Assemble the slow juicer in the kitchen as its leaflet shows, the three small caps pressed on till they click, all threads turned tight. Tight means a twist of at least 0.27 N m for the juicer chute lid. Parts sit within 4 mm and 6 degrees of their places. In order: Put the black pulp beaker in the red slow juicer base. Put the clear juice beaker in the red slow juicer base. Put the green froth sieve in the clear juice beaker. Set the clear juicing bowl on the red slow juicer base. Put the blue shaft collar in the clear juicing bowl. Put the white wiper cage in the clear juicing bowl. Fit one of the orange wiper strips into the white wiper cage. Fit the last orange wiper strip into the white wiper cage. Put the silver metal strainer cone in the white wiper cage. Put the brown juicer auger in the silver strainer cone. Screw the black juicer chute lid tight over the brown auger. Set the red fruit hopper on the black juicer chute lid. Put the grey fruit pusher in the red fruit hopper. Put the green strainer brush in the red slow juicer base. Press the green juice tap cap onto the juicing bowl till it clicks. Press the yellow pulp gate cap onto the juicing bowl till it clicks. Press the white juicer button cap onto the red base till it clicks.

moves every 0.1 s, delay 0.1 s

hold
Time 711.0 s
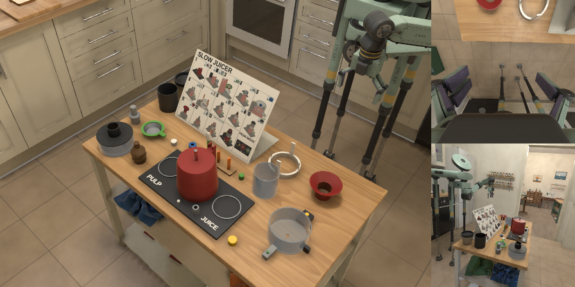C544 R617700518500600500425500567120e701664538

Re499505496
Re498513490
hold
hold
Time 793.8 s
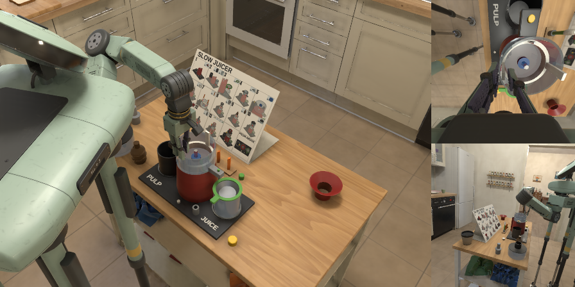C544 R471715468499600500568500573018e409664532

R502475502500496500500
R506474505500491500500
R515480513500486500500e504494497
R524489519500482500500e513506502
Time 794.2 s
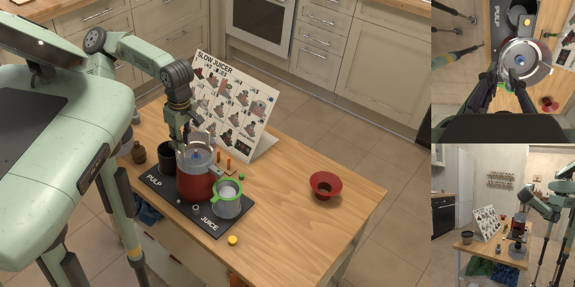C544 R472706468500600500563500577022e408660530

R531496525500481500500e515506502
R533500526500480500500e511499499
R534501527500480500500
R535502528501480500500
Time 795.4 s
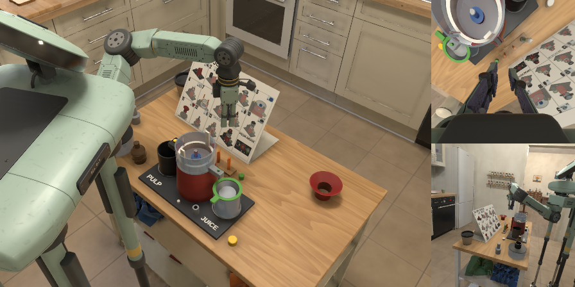C544 R507710497499600499485500599022e425663530

R503542502500480500500e504525509
R501543501500480499500e500519507
R500545500500480499500
R500542500500481499500
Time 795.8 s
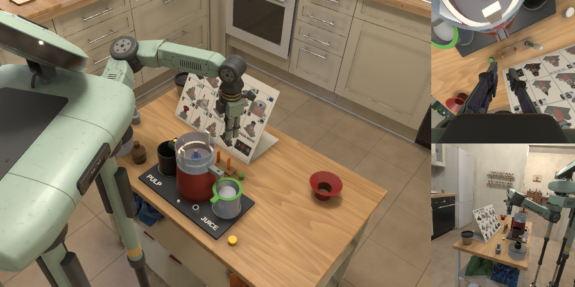C544 R509727499499600500457500590022e426672533

R500543499500481500500
R500539500500482500500
R500531500500486500500
R500521500500491499500
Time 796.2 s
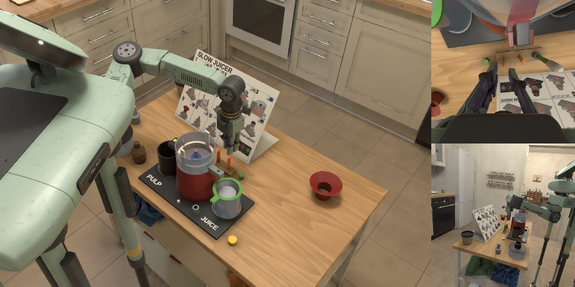C544 R509744499499600500434500575022e427677535

R500510500500496499500
hold
hold
hold
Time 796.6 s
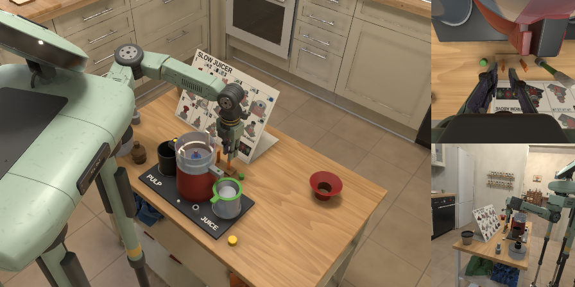C544 R509750499500600500428500569022e427679535

R499504500
R499510500
R499515500500499500500
R500515500
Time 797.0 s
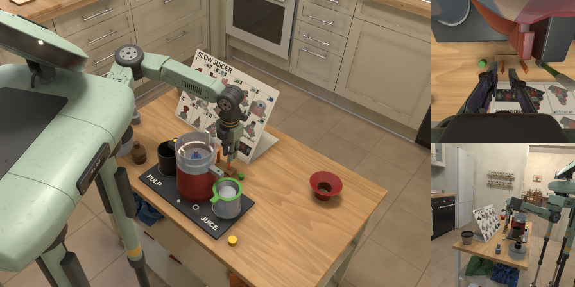C544 R509753499500600500428500570022e427680536

R500513500
R500509500
R500505500
hold
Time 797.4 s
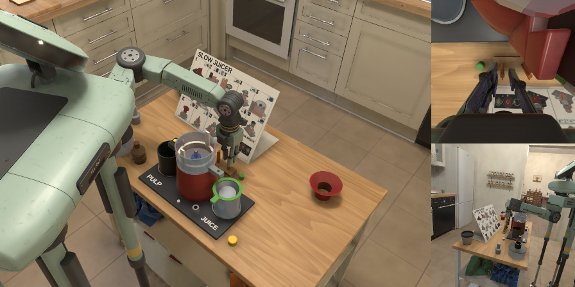C544 R509757499500600500428500569022e428682536

R500500500
R500500500500500500478
hold
hold
hold
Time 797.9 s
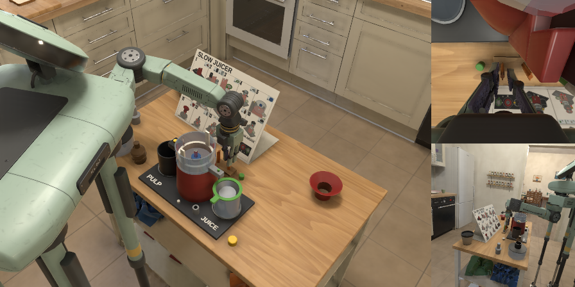C544 R509758499500600500428500569013e428683536

hold
hold
hold
hold
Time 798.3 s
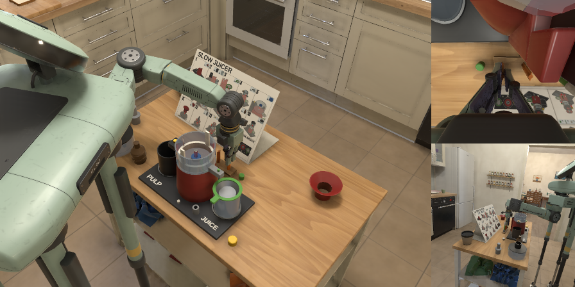C544 R509758499500600500428500569005e428683536

hold
hold
R500493500
R500485500
R500477500
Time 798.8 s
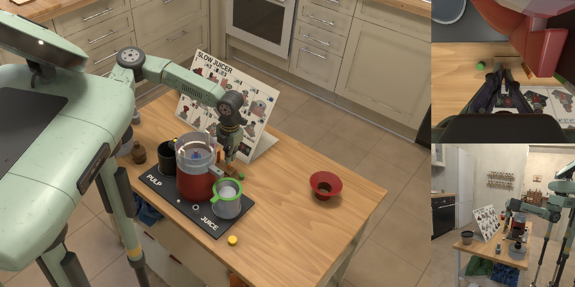C544 R509756499500600500428500569004e428682536

R499475500
R500470500
R500466500
R500457500
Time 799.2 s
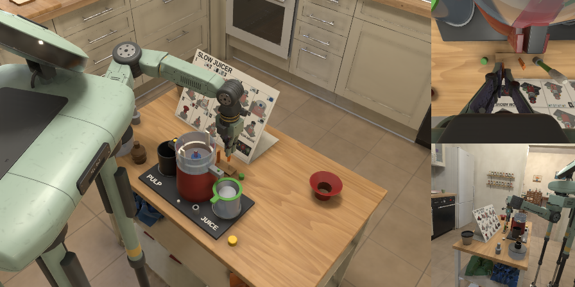C544 R509746499500600500428500569004e426677535

R500451500e498481494
R499448499e499481493
R498448496e500481492
R494449490500499501500e503490495
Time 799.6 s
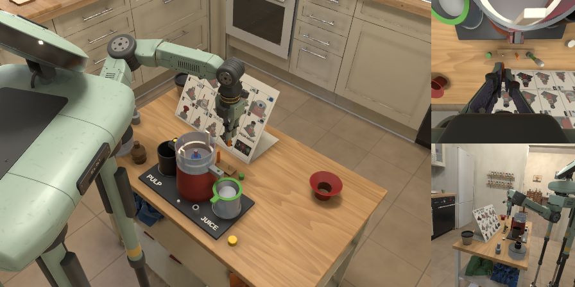C544 R509727499500600500428500569004e425669533

R490453483e503492496
R484460474e500486494
R480467467e497481492
R477475461e496482492
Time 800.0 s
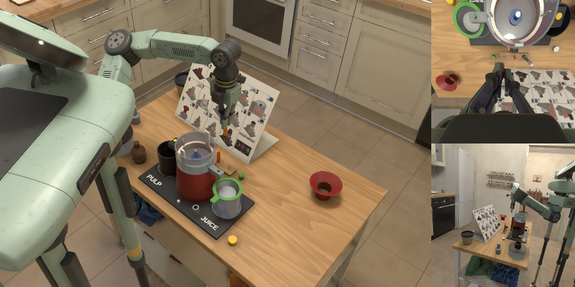C544 R504706490500600500427500568004e425664530

R475484458500499501500e502493496
R475493459e508503500
R477501462e508504500
R484509474
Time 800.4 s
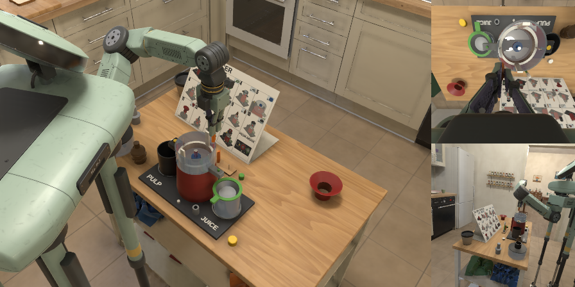C544 R495700476500600501427500568004e425660528

R492514486
R498511496
hold
hold
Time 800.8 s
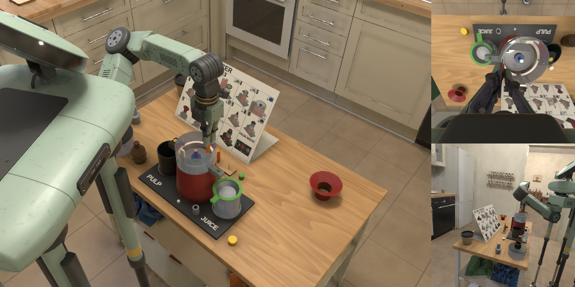C544 R491704468499600500427499568004e426660528

hold
R500504500500500499500
R500508500
R500509500
R500509500
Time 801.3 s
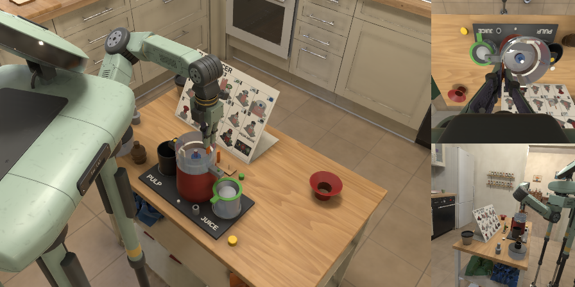C544 R491705468500600500427500568004e426661529

R500512500
R500515500
R500514500
R500513500
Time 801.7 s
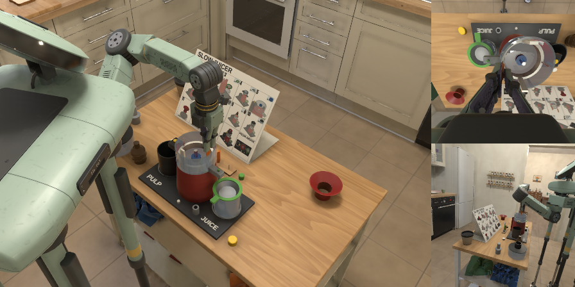C544 R491710468500600500427500568004e426663530

R500511500
R500509500
hold
hold
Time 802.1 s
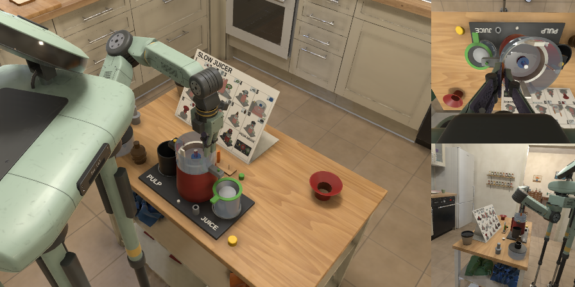C544 R491715468500600500426500568004e426664530

hold
R500501500500500500510
hold
hold
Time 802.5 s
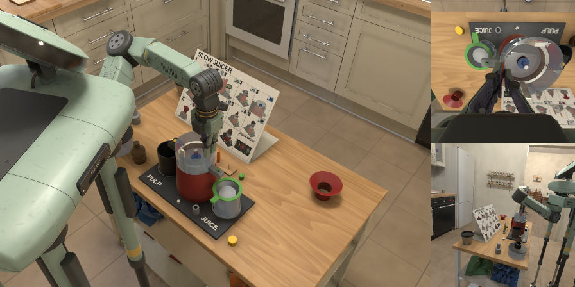C544 R491715468500600500427500568006e426665530

hold
hold
hold
R500491500
R500481501500500500506e500495498
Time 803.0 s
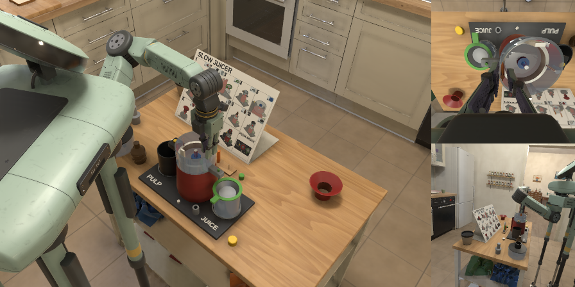C544 R491715468500600500427500568016e426665530

R501470504e499493497
R503467510
R506477526
R510492543
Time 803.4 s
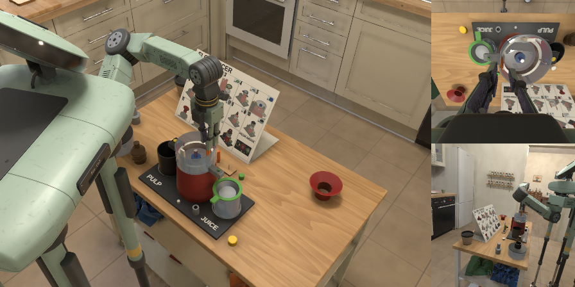C544 R492705470501600500427500568022e425662529

R512507553
R512516553500501500500e488523512
R511524550
R511531546
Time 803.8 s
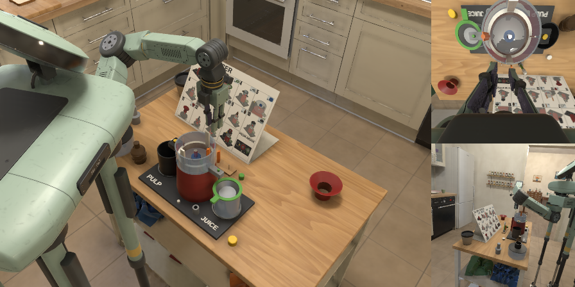C544 R495704487500600499427500568022e420668533

R509540539
R507547529
R504552518501501500500
R502555510e496529507
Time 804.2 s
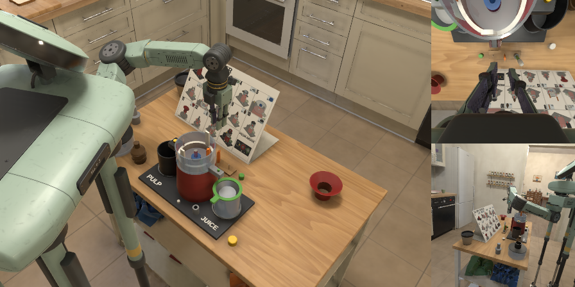C544 R499721506500600499427501568022e416678537

R501554503e497529506
R500552500e499526504
R500539499e498520503
R500527499
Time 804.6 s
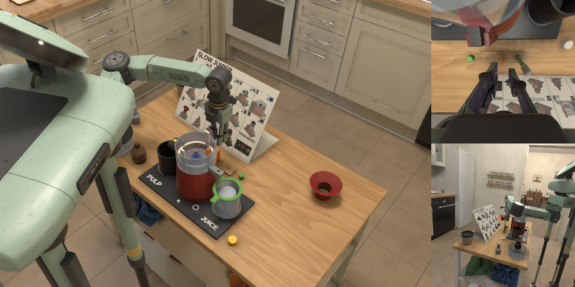C544 R500743508500600500428500569022e415689539

R500513500
hold
hold
hold
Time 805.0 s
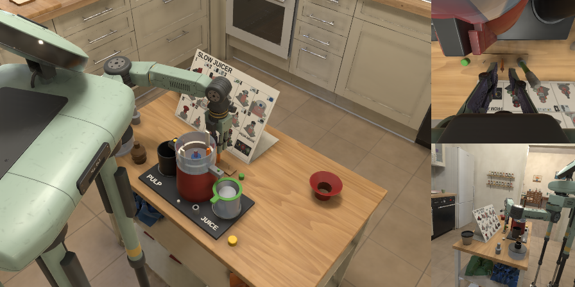C544 R500750508500600500428500569022e415693539

R500505500
R500510499
R500515499
R500515500
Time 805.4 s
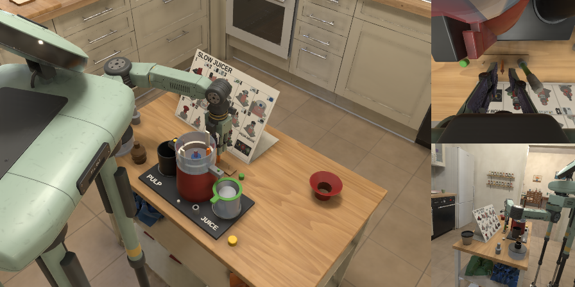C544 R500753508500600500428500569022e415694540

R500513500
R500510500
hold
hold
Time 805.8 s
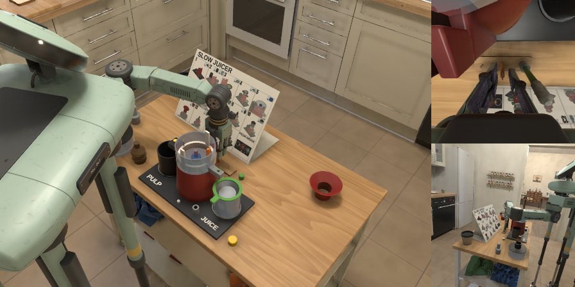C544 R500758508500600500428500569022e415697540

R500500500
R500500500500500500478
hold
hold
hold
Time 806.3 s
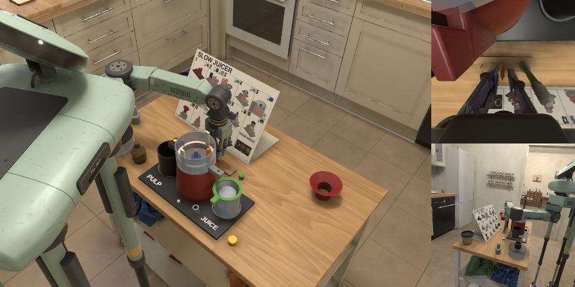C544 R500758508500600500428500569019e415697540

hold
hold
hold
hold
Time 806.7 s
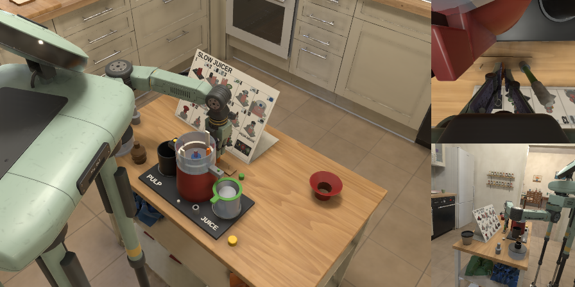C544 R500758508500600500428500569005e415697540

hold
hold
R500493500
R500485500
R500477500
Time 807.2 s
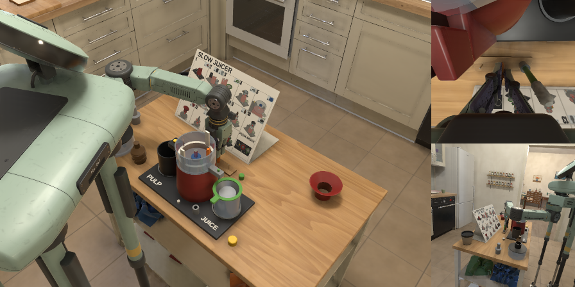C544 R500757508500600500428500569004e415696540

R500474500
R500469500
R500465500
R500456500
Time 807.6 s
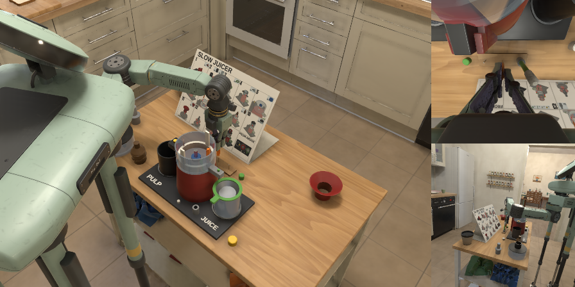C544 R500748508500600500428500569004e415691539

R500450500
R500445500e504477495
R500447499
R496447497
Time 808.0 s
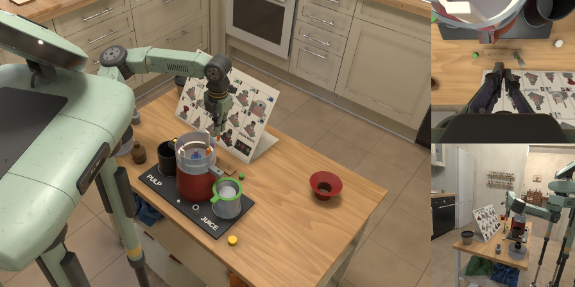C544 R500726508500600500428500569004e415681538

R490450493
R479457486500499500500
R469466479
R461480474
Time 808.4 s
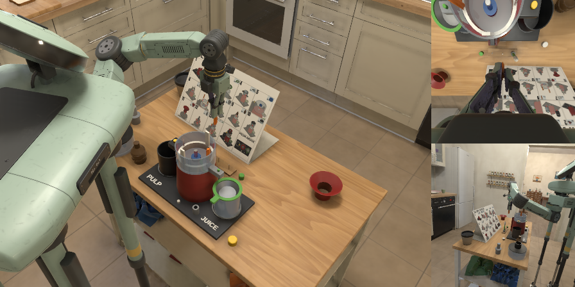C544 R496706505501600500427500569004e414671535

R458493471
R458502472e474502500
R460506473e476504500
R470509480499499501500e482505500
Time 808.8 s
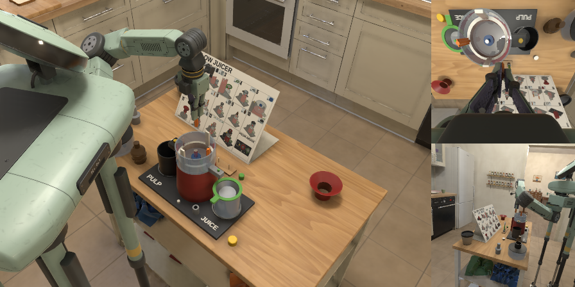C544 R481700495501600501427500568004e403668533

R482510488
R492507495
hold
hold
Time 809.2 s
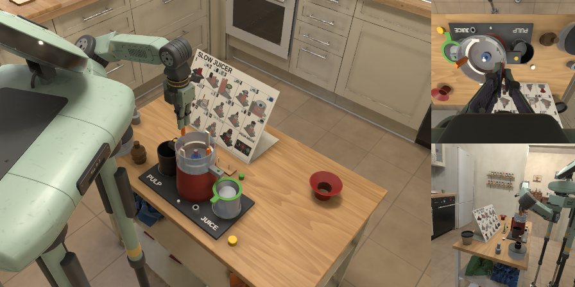C544 R471703488501600500427500568004e397669533

hold
R500504500
R500508500
R500509500
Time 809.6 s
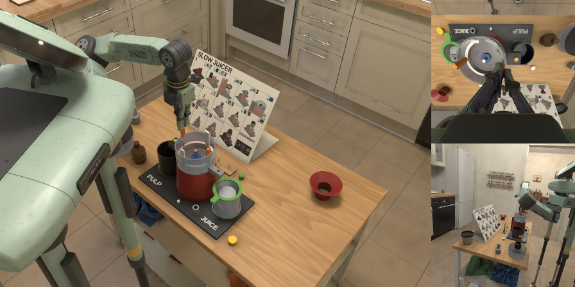C544 R470705487500600500427500568004e397670534

R500509500
R500512500
R500515500
R499515500
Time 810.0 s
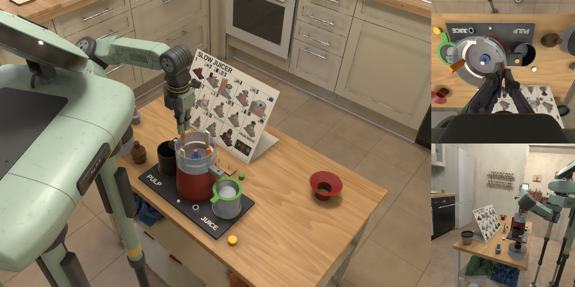C544 R470709487500600500427500568004e397671534

R500512500
R500510499
R500509500
R500505500
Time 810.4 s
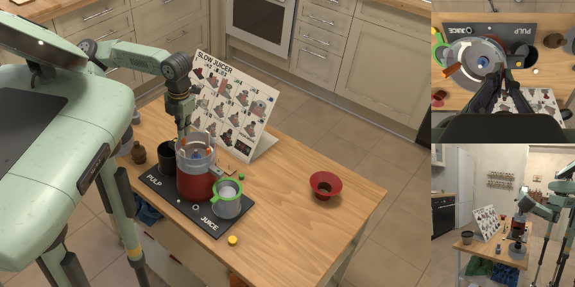C544 R470714487500600500427500568004e396674535

R500502500
hold
hold
R500501500500500501510
hold
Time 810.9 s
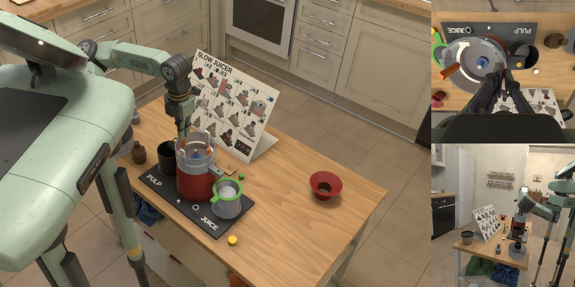C544 R470715487500600500427500568004e396674535

hold
hold
hold
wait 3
R500492500
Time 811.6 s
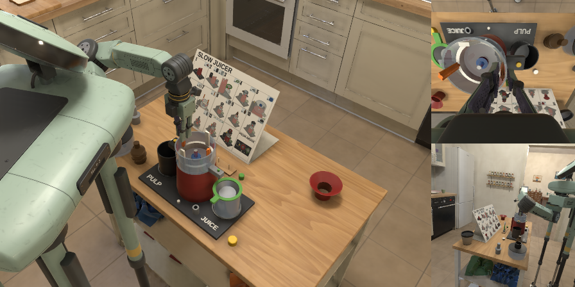C544 R470715487500600500427500568016e396674535

R500483501500500500540
R499474505500498499540e498493497
R498473513500496499540e491492496
R495484529500494499540e474489491
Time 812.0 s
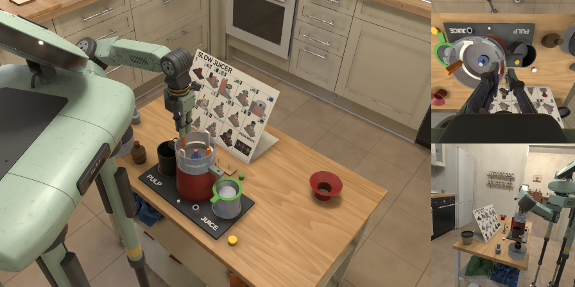C544 R470709488500600500426500567021e396672534

R493497544501493499540e465497492
R491506552501493498540e462501491
R491510553501493498540e466501490
R491512553501493499540e471505492
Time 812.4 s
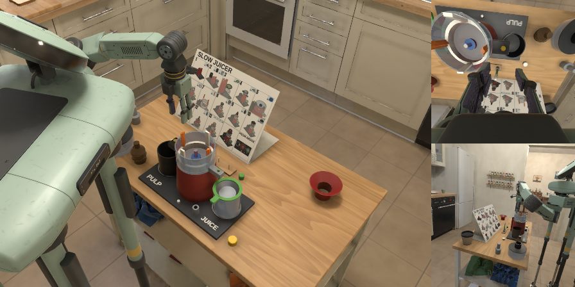C544 R467706504502600500420501560054e384670531

R491512553501493499540e479512496
R492512552502493498540e484515499
R491512552502493498537e484505495
R491513553502493499500e485496492
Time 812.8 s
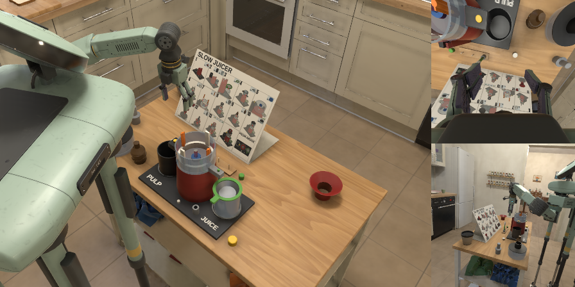C544 R463711526504600501414503552090e374674529

R490512552502493499500e490498494
R490512552503493499500e494506499
R490513553503493499500
R490513552502492499500
